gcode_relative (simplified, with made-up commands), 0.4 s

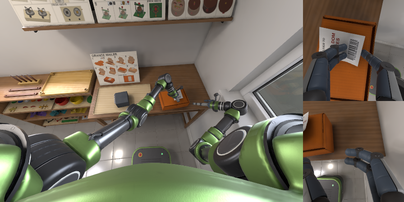R 487 -456 950, 65 4 -76, 8 -100 1, 76, tips 0 -104 126, 12 -8 133, -12 -14 134. L 556 -245 922, 14 -51 -85, -98 -22 -3, 31, tips 0 25 146, 12 -23 147, -12 -23 147. Base. Head -2 60. Camera 101 -5 1665, 50 -2 -87, -3 -100 0

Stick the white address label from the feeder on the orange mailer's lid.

T1 G91 G1 X0.0 Y0.0 Z0.0 A0.0 B0.0 C0.0 S75.5
T2 G91 G1 X-4.3 Y-0.6 Z1.5 A0.0 B0.0 C0.0 S30.5
